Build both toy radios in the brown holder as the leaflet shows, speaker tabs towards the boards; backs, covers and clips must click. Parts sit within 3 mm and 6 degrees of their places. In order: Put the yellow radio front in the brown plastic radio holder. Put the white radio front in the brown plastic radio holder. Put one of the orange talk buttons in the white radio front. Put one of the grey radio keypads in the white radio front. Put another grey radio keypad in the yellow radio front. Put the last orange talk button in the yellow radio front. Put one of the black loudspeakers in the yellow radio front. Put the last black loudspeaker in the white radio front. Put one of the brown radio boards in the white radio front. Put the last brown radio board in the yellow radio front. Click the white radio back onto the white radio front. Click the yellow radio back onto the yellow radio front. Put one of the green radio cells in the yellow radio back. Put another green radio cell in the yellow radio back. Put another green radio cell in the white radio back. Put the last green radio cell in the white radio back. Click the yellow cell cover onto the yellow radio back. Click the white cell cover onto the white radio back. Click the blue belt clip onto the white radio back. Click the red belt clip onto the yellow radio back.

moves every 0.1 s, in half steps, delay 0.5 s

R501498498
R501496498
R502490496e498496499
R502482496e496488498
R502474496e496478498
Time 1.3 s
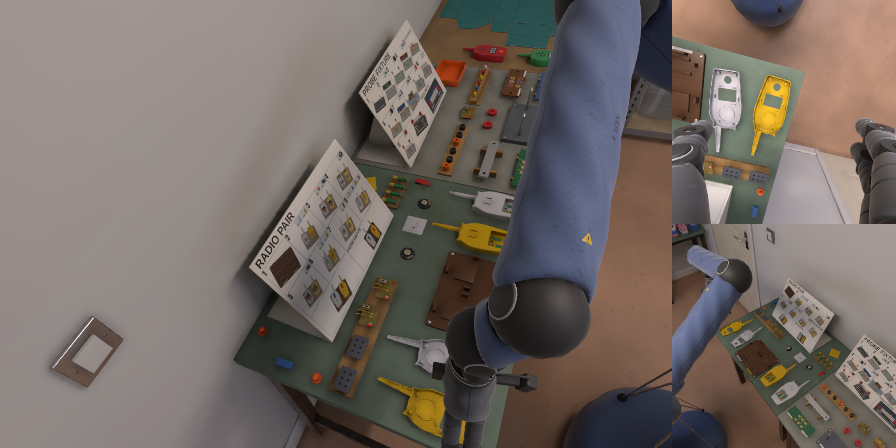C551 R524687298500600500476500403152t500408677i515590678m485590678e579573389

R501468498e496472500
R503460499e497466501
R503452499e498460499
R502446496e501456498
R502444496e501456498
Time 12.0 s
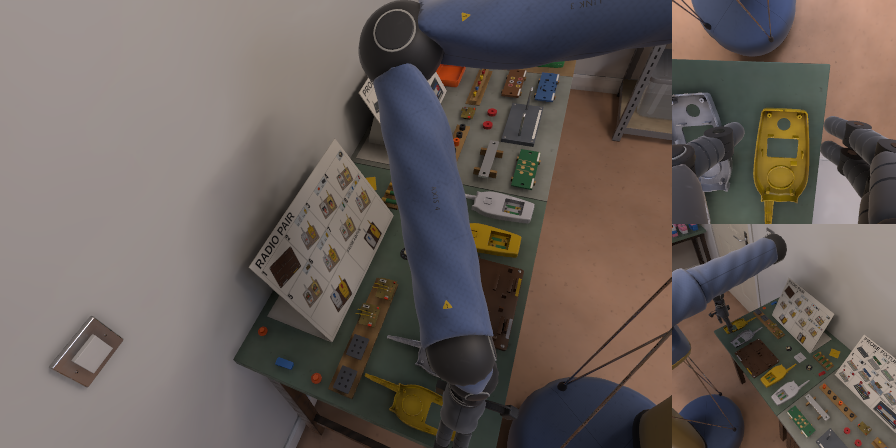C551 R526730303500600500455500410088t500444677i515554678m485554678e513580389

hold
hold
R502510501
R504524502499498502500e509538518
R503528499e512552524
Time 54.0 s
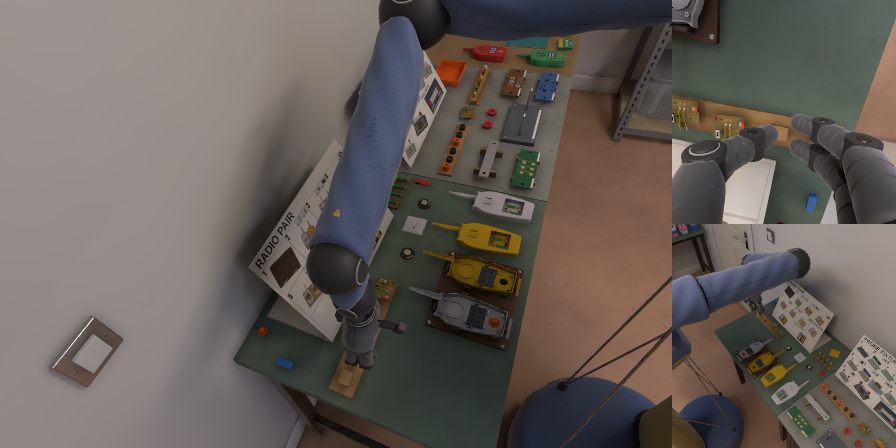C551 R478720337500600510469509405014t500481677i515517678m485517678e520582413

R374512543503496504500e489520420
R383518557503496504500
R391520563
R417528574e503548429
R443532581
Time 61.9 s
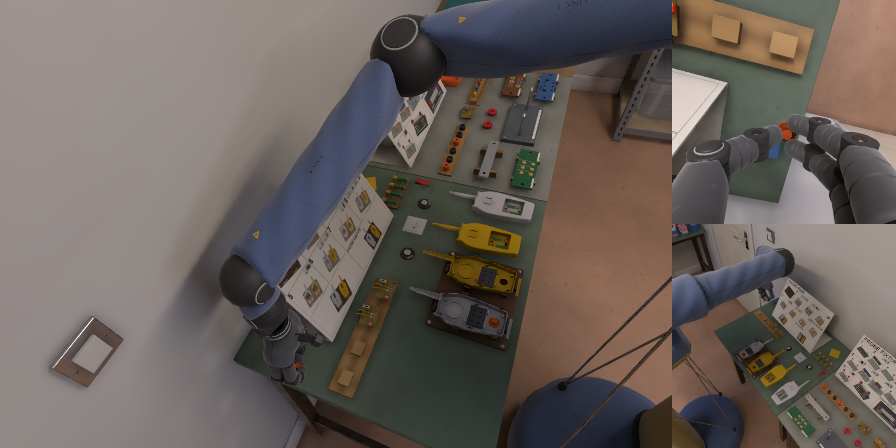C551 R450725331499600500475500403003t500487676i515513677m485512677e518591402

R618502563499512497500e543508595
R618500568499512497500e548508595
R616500567500512496500e551512589
R615500564500512496500e553508586
R614500566499512497500e557504586
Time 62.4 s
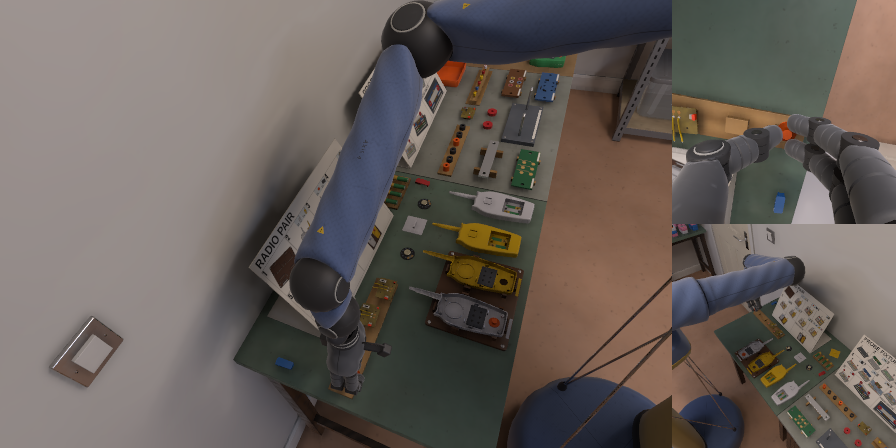C551 R482724331498600500469499405003t500487676i515513677m485512677e525593420

R614500568501512498500
R614500566501512498500
R614498566501512498500
R614500566501512498500e571502580
R614500566499512497500
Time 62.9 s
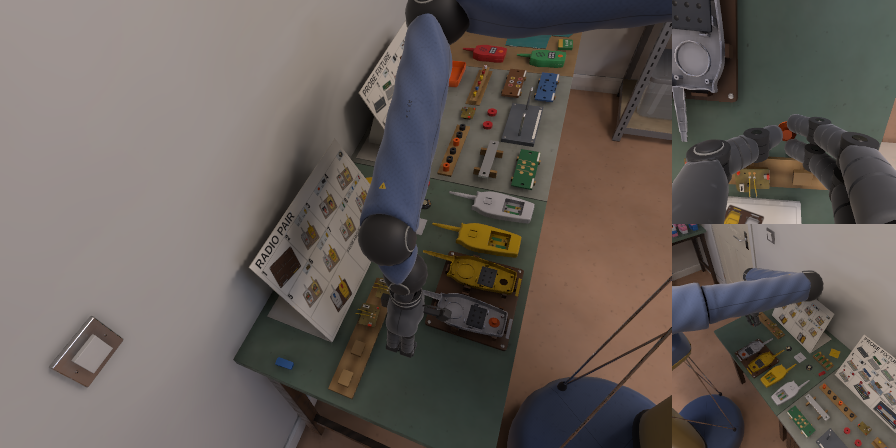C551 R512725349499600499459499409003t500487676i515513677m485512677e538594444

R614498563499512497500
R614498566501512498500
R607502562501510498500
R596508554501508498500e599518565
R575520541
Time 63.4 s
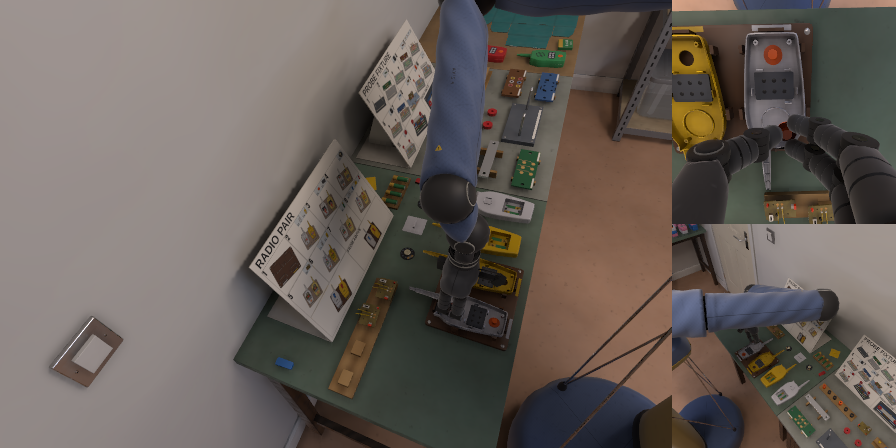C551 R542725367499600499449499414003t500487676i515513677m485512677e556596465

R552532527501502498500
R527534514
R512526504
R501512498
R502504496
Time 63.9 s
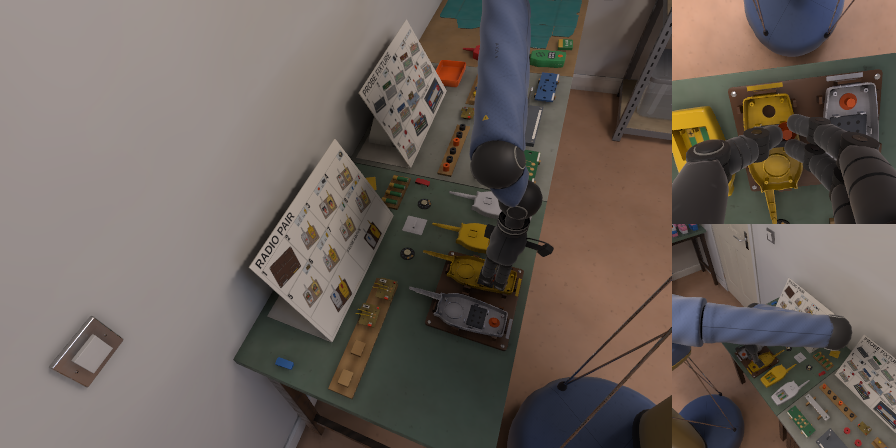C551 R566726381499600499442499418003t500487676i515513677m485512677e576598480

hold
hold
hold
hold
hold
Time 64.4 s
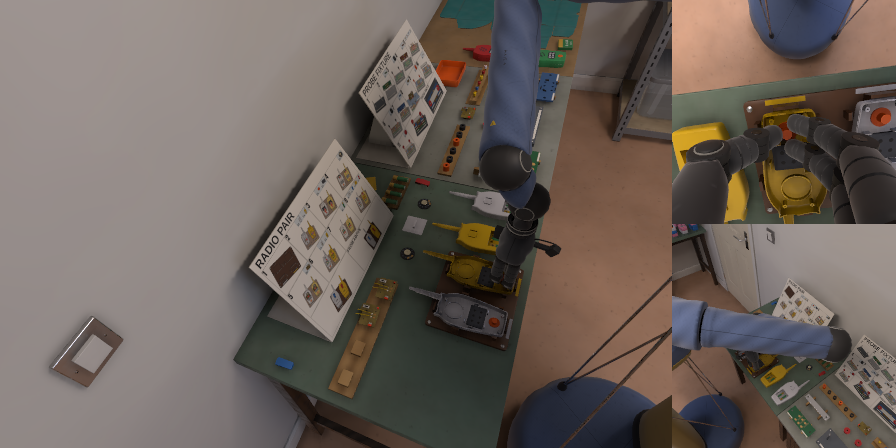C551 R571733385500600499442500419003t500487676i515513677m485512677e584603484

R497498496
R494498495
R496498495
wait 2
R502502496502502501500
R503506495
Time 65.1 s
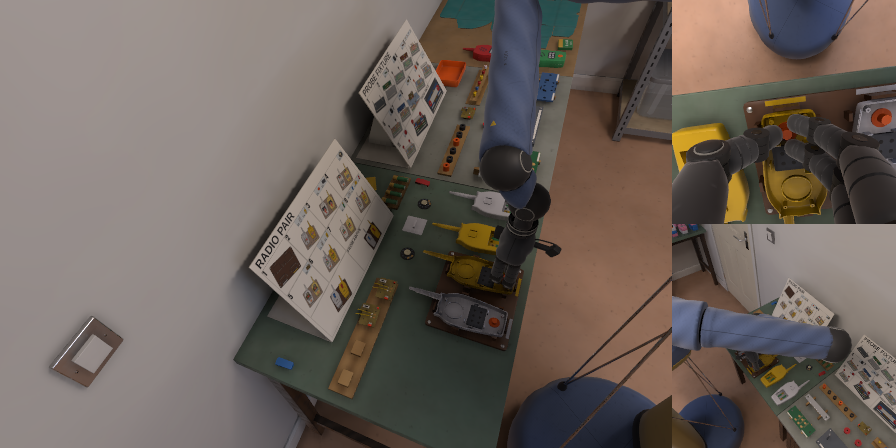C551 R571733384500600499442500419003t500487676i515513677m485512677e583603483

R503504495502500501500
hold
hold
hold
Rt500499500i500501500m500501500
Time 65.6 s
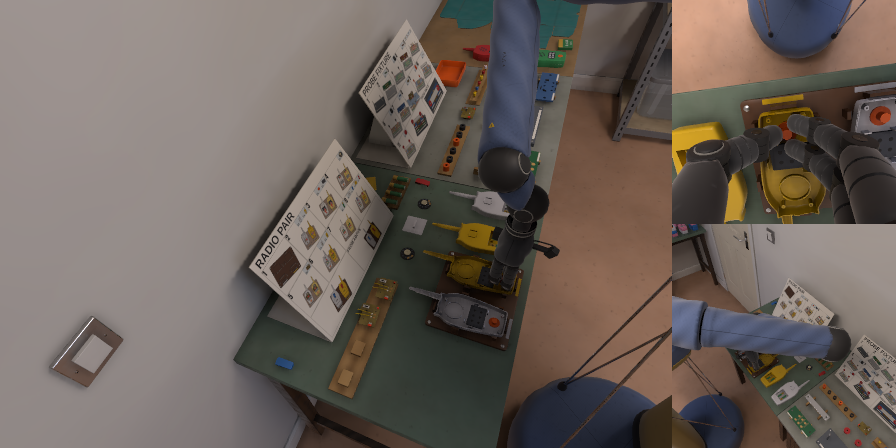C551 R570734384500600500441500419003t500487676i515513677m485512677e583604483

Rt500496501i500503501m500504501
Rt500495501i500504501m500504501
Rm500504500
Ri500503501m500502500
R502496496i500504500
R502492496
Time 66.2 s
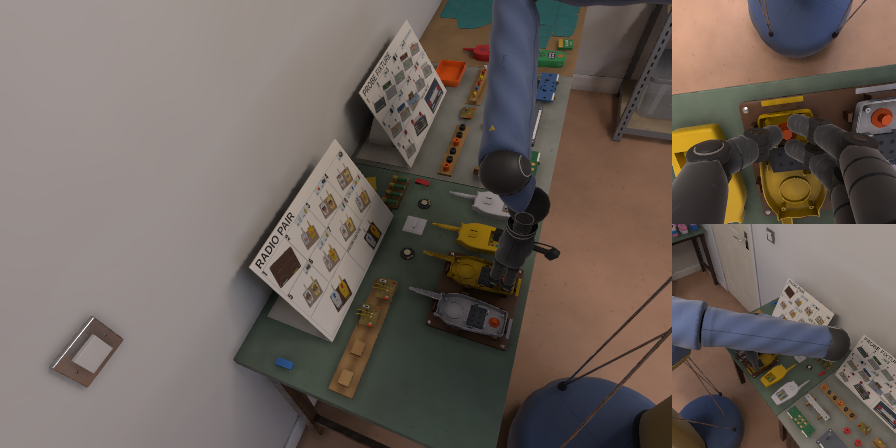C551 R570734384500600500442500419004t500486676i515513677m485512678e582604482

R501488498i500503501
R501484498i500500501
R501484498i500499500
R502488496
R502492496
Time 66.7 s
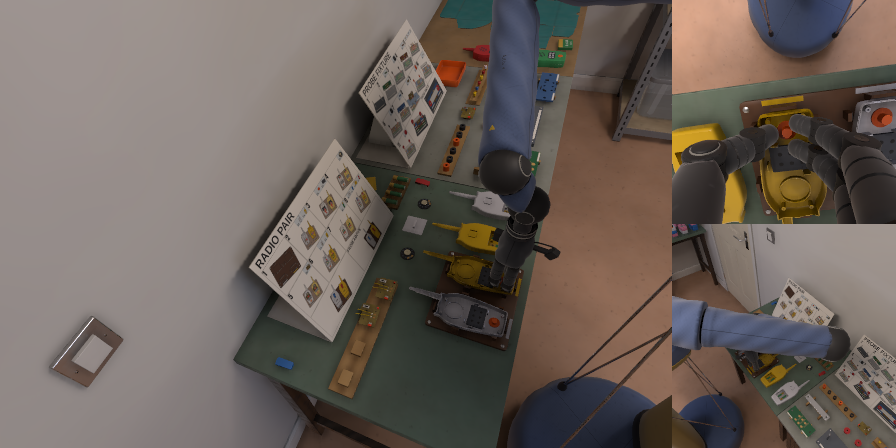C551 R570734384500600500442500419012t500482677i515516678m485516678e582604482

hold
hold
hold
R500478504t500495500i500505500m500506500e506478510
R494460517500496500500
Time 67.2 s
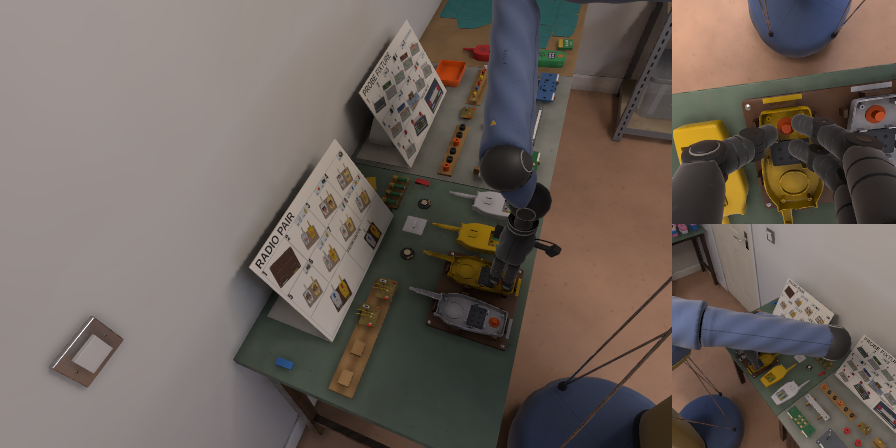C551 R570731384500600500442500419012t500482677i515517678m485516678e582603483

R476460546502486501500
R460474576502472501500
R449488599500456500500
R446498609501446498500e575452546
R444502613503440499500e563458535
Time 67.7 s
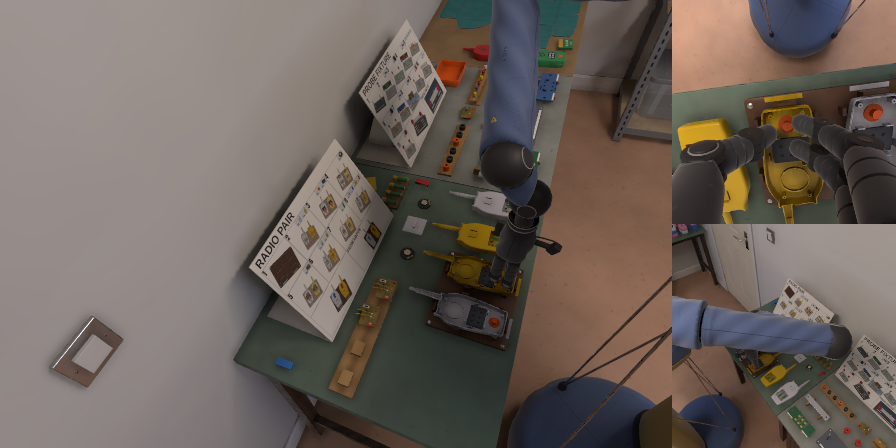C551 R569727386499600500442500418020t500478677i515520678m485520678e583599484

R441502609502438501500e557462529
R443504610502438501500e551468524
R445502611502438501500e545470521
R445502611502438501500e536474517
R443502610503440504500e529476513
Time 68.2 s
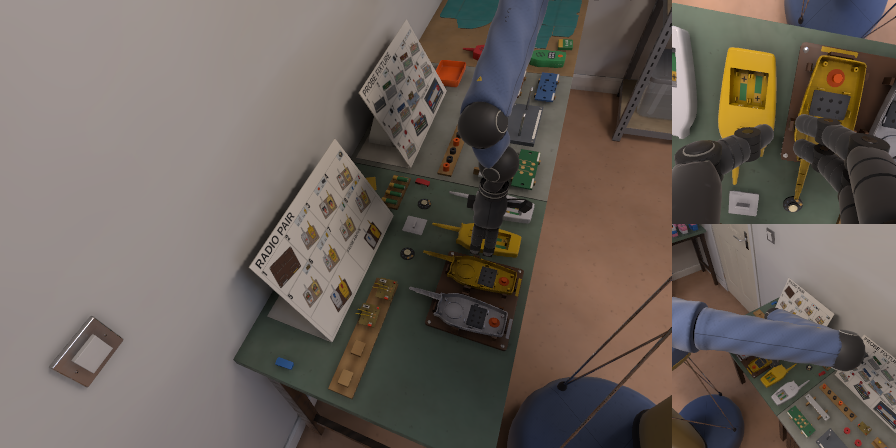C551 R557725411500600501478501402023t500477677i515522678m485522678e599587495

R449506602504446502500
R457510588502456501500
R466520566502470501500
R476528546503482504500
R489528521
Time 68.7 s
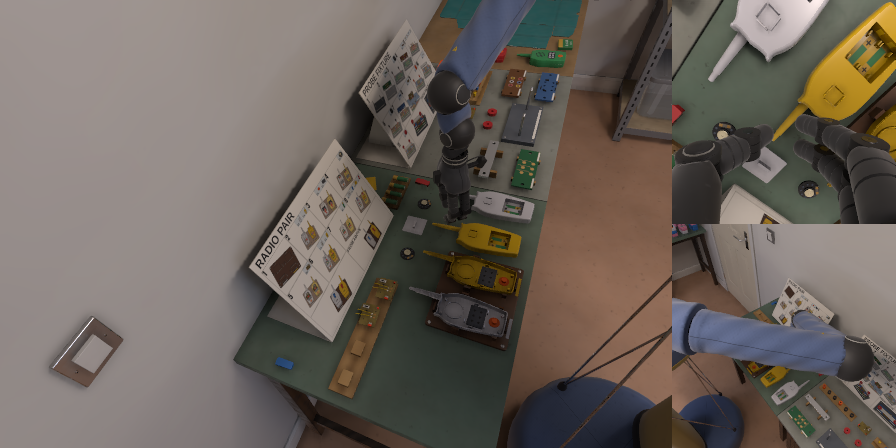C551 R541726440499600501533501406023t500477677i515522678m485522678e609579500

R499522506502498501500
R501510498
R502502496
hold
hold
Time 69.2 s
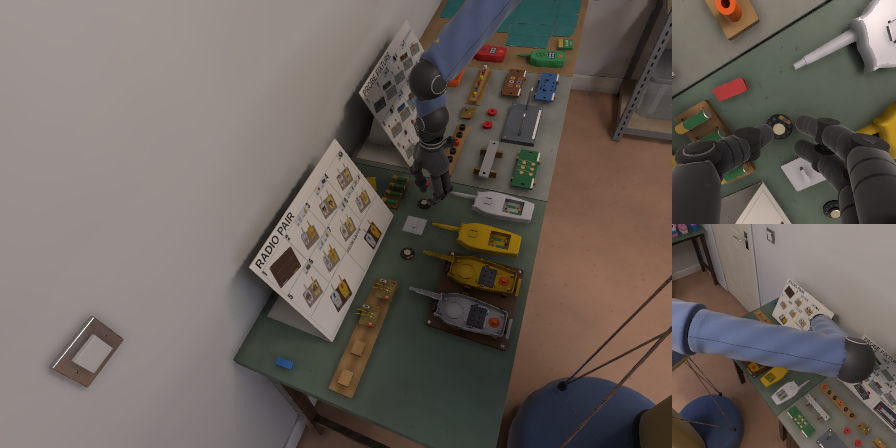C551 R533733457498600502556502417023t500477677i515522678m485522678e609580500

R501508498
R499520497
R499522497
R499516497
R501506498
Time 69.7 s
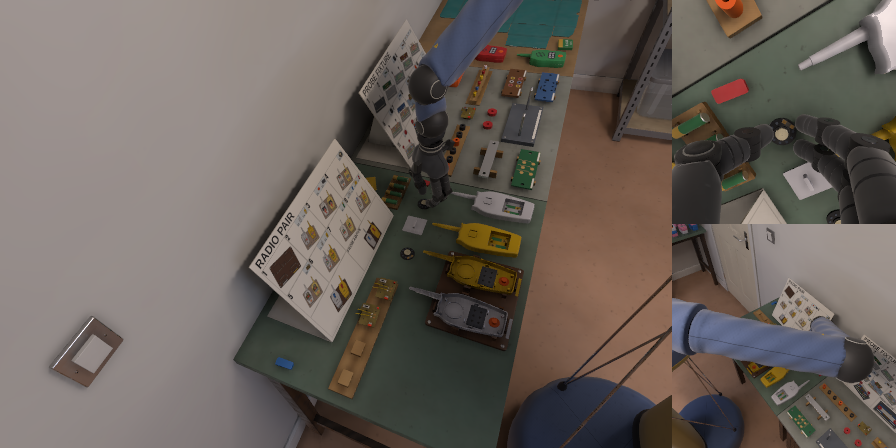C551 R533734457498600502556503417023t500477677i515522678m485522678e608581499

hold
hold
R502498496
Rt500504500i500496500m500496500
Rt500505500i500495500m500495500
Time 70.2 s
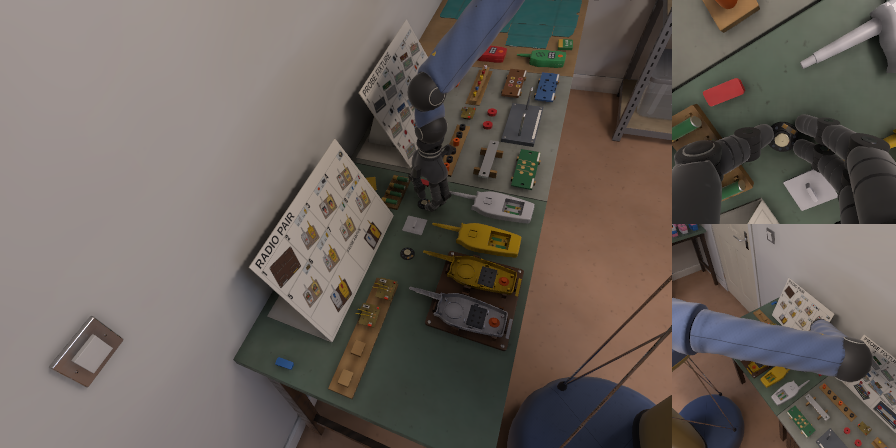C551 R533739457499600502556502417023t500477677i515522678m485522678e606584498

Rt500505500m500495500
Rt500501500i500499500m500499500
R503500499501502498500t500503499i500499500m500497499
Rt500505498i500498499m500495498
R502496496
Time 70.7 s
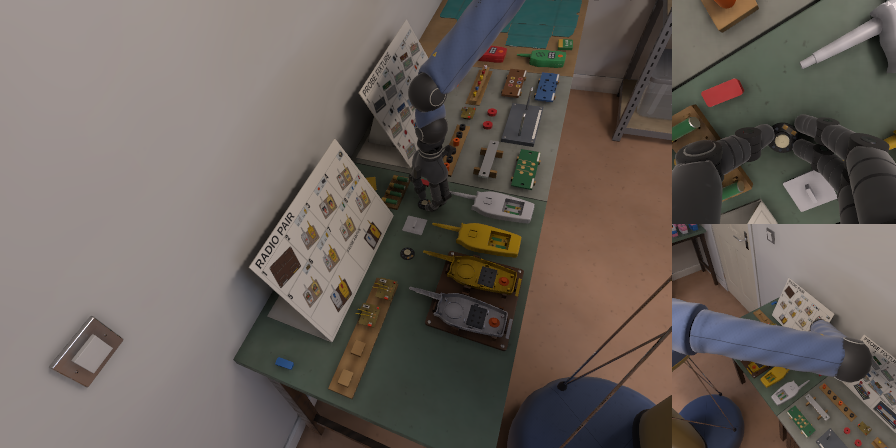C551 R533739457498600502556503417019t500478677i515520678m485521678e606584498

R502478496t500505498i500497499m500494498e503486504
R503454490t500505498
R509436464500508500500
R521434434500514500500t500506498i500498499m500493498
R527454404500522500500t500507498
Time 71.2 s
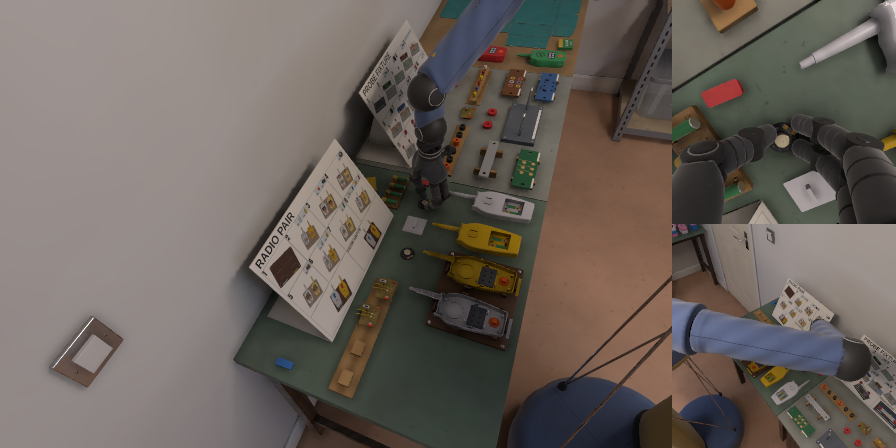C551 R533739457499600502555502417015t500481676i515516677m485520678e606584498

R531478383499528497500m500492498e463512485
R535496372497530496500i500499500e448516480
R534498373497530496500
R537498373499530497500
R537498375498528499500
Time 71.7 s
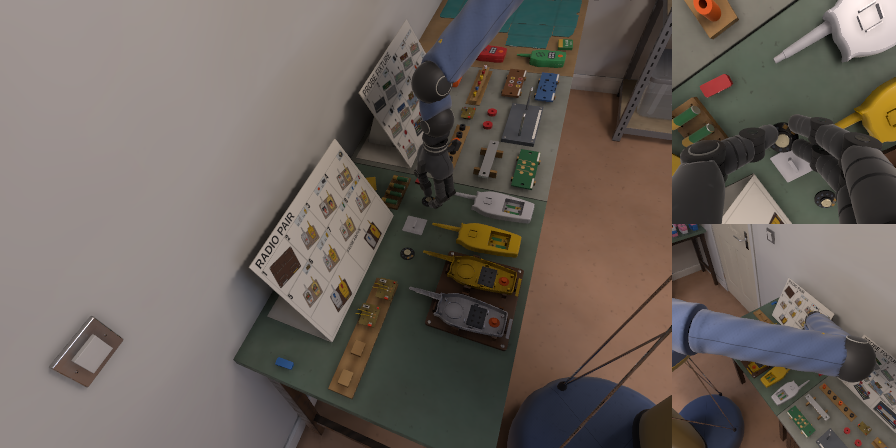C551 R536726445498600502547503412012t500482676i515513676m485521679e608579499

R535500381498526499500e441534467
R533504393496524498500e441530463
R524514414498516499500
R519524438498508499500
R511526465498504499500
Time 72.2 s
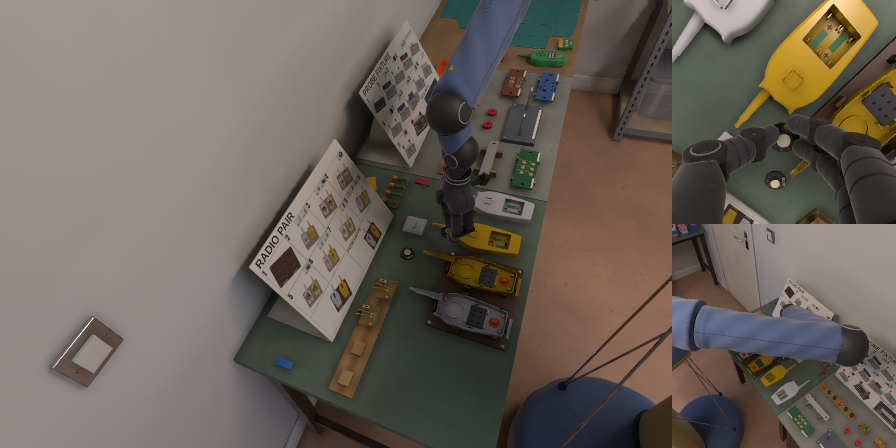C551 R545726412500600501522501402011t500483676i515512676m485521679e592586492

R505520487
R504512497
hold
hold
hold
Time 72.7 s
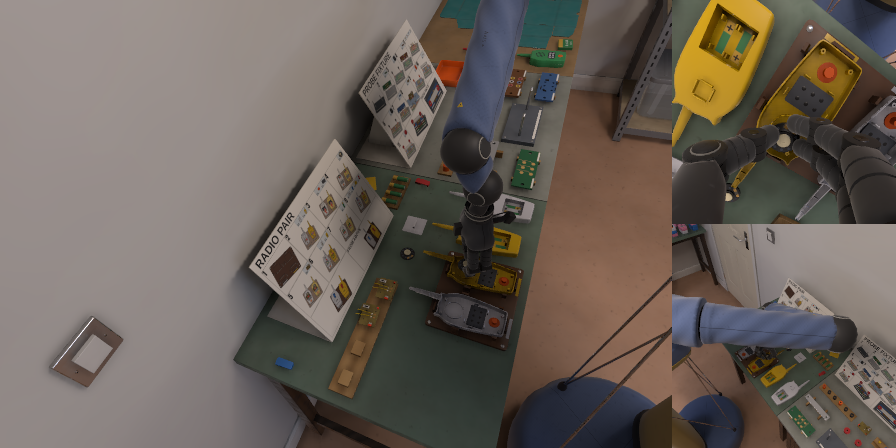C551 R551730393501600500509500400011t500483676i515512676m485521679e580594484

R499504497502498501500
R498508499
R499506497
R501500498
hold
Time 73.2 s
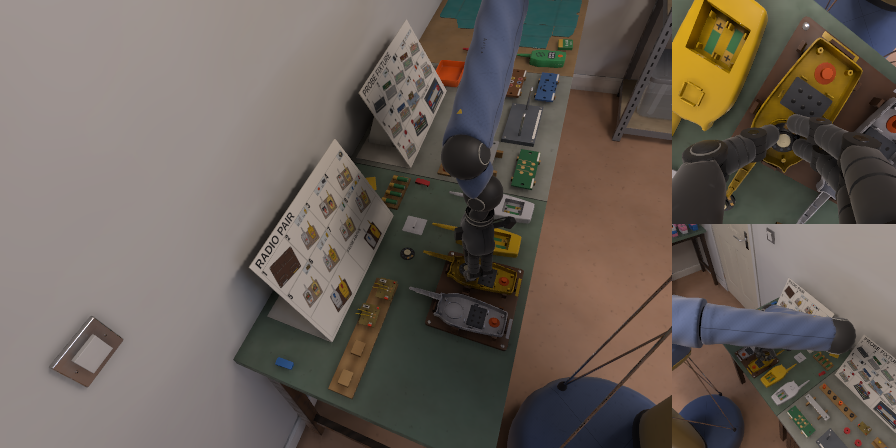C551 R551732393501600500509500400011t500483676i515512676m485521679e580595484

hold
hold
hold
hold
hold
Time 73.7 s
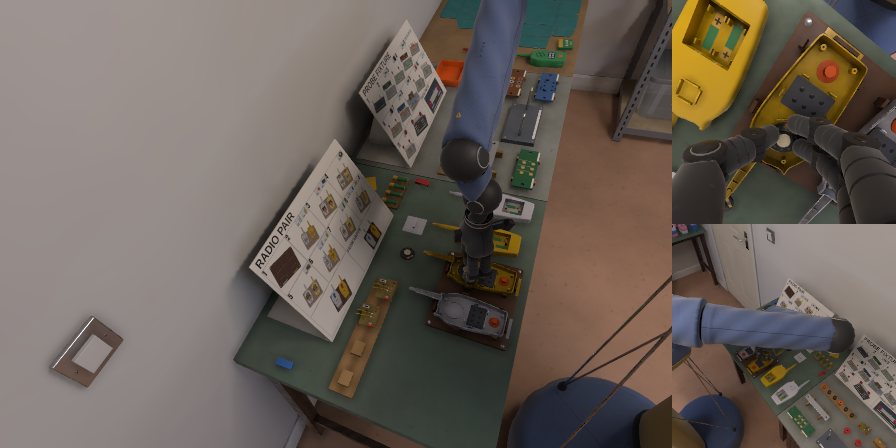C551 R551734393501600500509500400011t500483676i515512676m485521679e579596483

hold
Rt500505498m500492497
Rt500501499i500504501m500495498
Rt500496500i500507501m500498498
Rt500495501i500508502m500500499
Rt500495501
Rt500497501
Rt500499500
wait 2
R496478503502500501500t500499500i500502500m500501500
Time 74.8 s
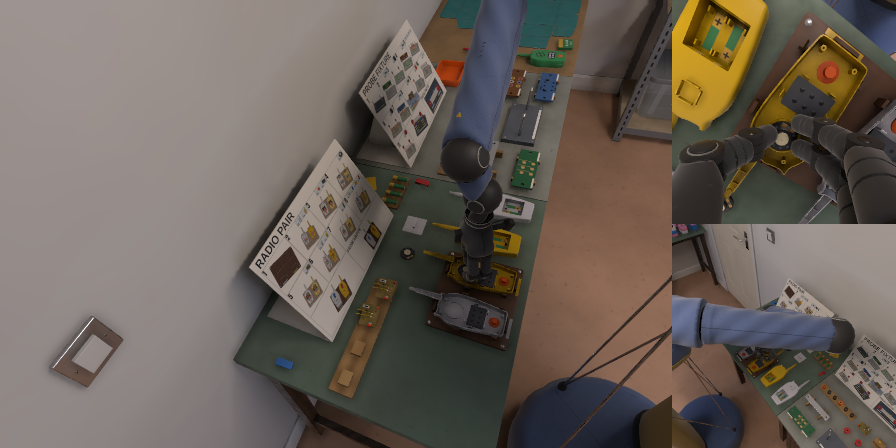C551 R551734393501600500509500400016t500480676i515518677m485519678e580596483

R487462507502504501500
R459460519502520501500i500501500m500501500e502468510
R429472533502540501500e495470504
R402482546503556499500
R395492551501566498500
R400502550503566499500
R413508543503558499500e483504489
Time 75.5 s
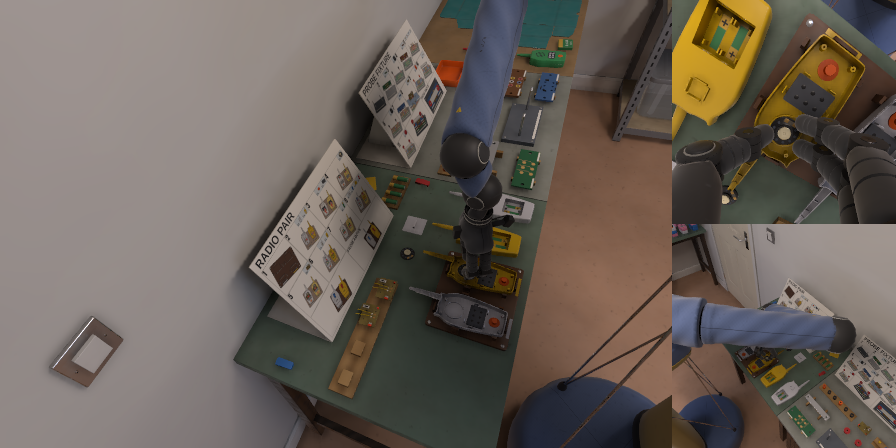C551 R549729394500600501507501400022t500477677i515522678m485521678e580592484

R430518531502544501500e481508485
R452526523502528501500
R477528510
R495524502501504503500
R501512498
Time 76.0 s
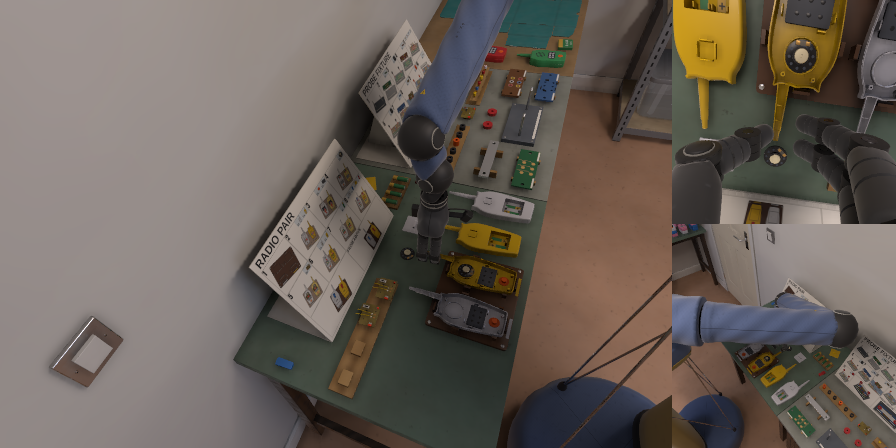C551 R524727407502600502456503410023t500477677i515522678m485522678e576590482

R503502499
R501498498502500501500
hold
hold
R502508496
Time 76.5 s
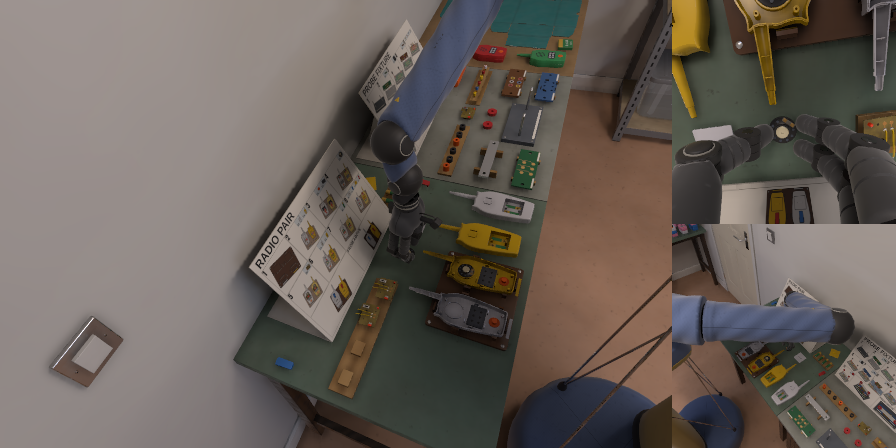C551 R515734411502600502441503420023t500477677i515522678m485522678e574594480

R502520496
R502522496
R502516496
R502508496
hold
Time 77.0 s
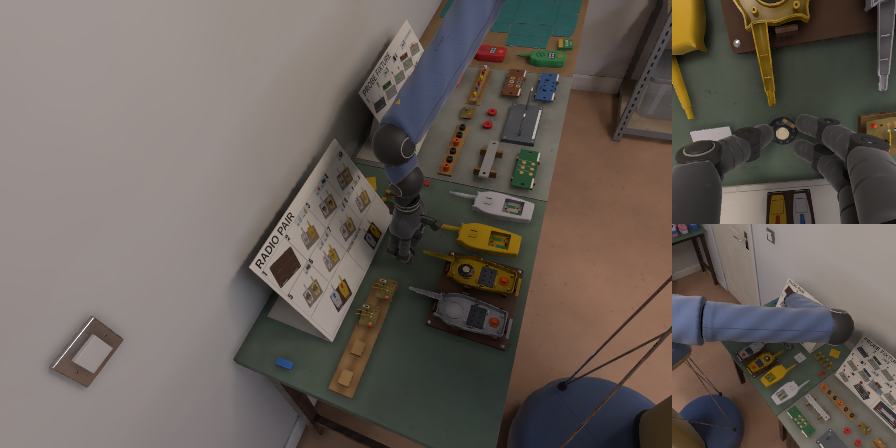C551 R515734411502600503441503420023t500477677i515522678m485522678e574594480

hold
hold
hold
hold
Rt500505500i500496500m500496500
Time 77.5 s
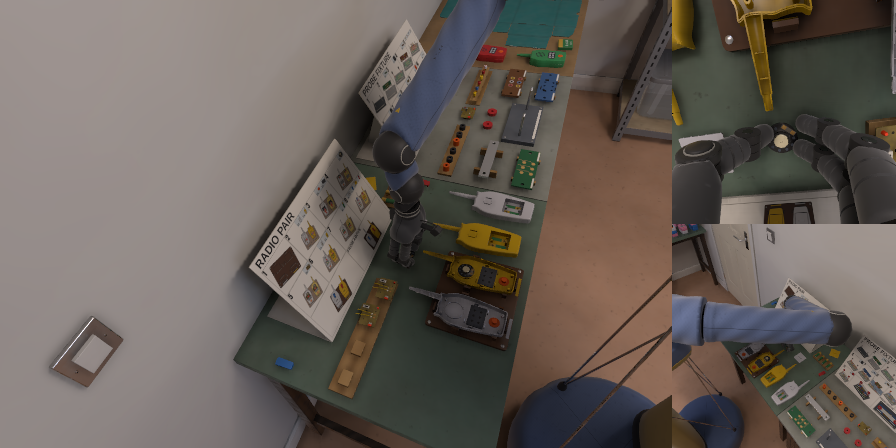C551 R515739411502600503441503420022t500477677i515522678m485522678e573597479

R501498498i500495500m500495500
Rt500506500i500495500m500495500
Rt500502500i500499500m500499500
Rt500504498i500499499m500497499
Rt500505497i500498499m500496498
R501496498
R501478498m500495498
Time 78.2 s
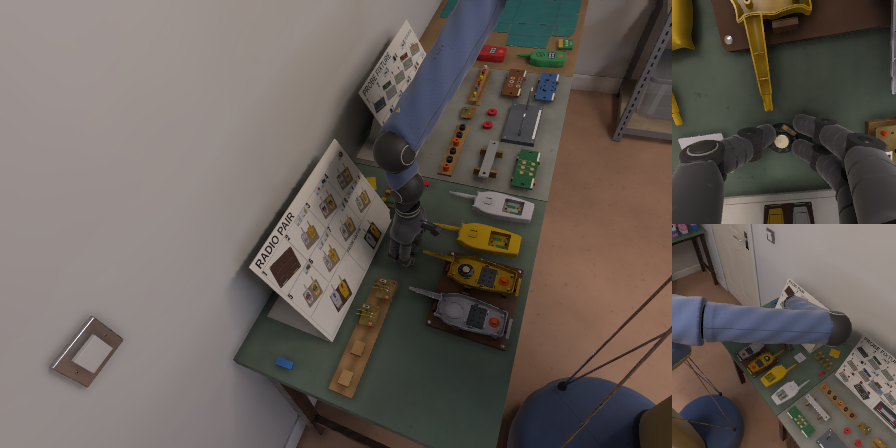C551 R515739411501600503441503420016t500480677i515518678m485520679e573597479

R504456493502496501500t500505498i500499499
R516438470499484502500i500498499m500494498e497468505
R529434443499472502500t500506498m500493498
R546452416500460500500
R556478396498450499500i500499500
R561494387498446499500e456514464
R560498389498446499500e451514459
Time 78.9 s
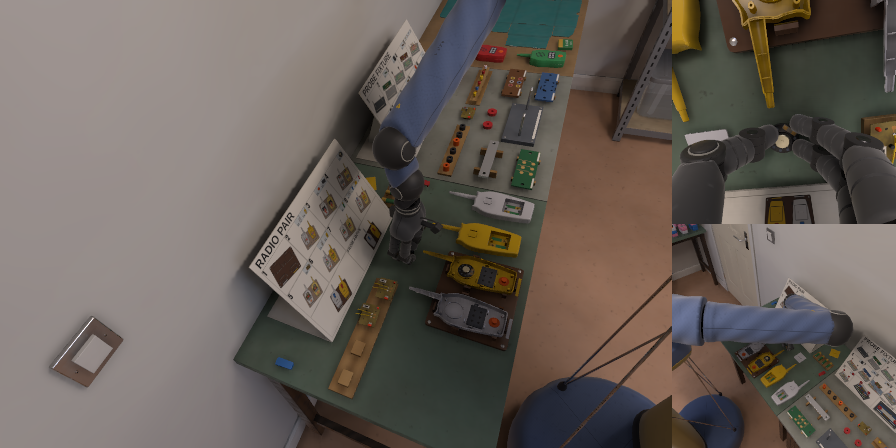C551 R515733410501600503442503418013t500482676i515515677m485521678e574593480

R556500396497450501500e453516456
R551506405498456499500
R541514425498470499500
R531522444498482499500
R517524471498492499500
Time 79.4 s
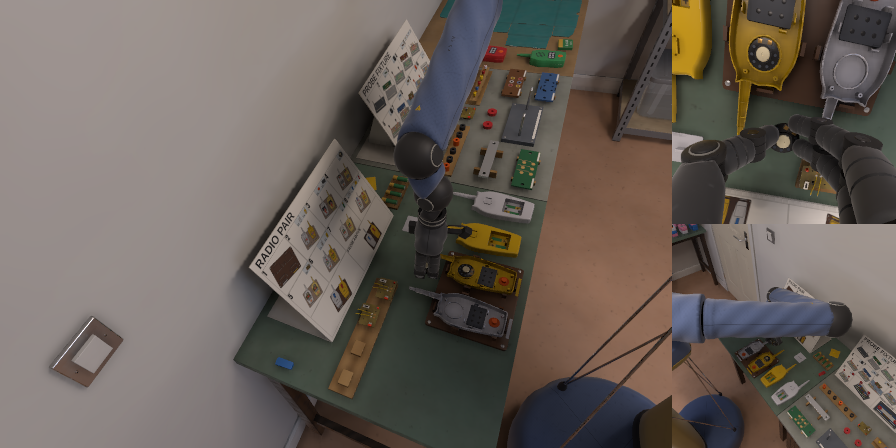C551 R528726386499600502480502402012t500483676i515514676m485521679e564592473

R506522488
R502514496
hold
hold
hold
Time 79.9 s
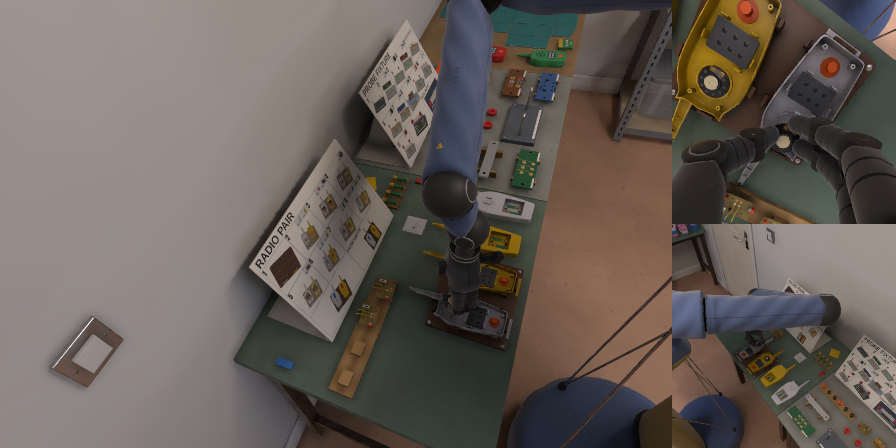C551 R539730367499600500509500400012t500483676i515514676m485521679e555599463

R503502499502498501500
R504508500
R504506500501498503500
hold
R501498498
hold
